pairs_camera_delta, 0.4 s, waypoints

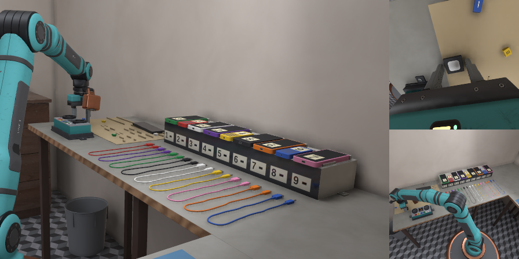R -509 -38 1775, -5 98 20, 74 -10 67, 52. Camera 360, 5 -98 -20

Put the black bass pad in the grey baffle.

position x=+0 y=+0 z=+1 grip=-23
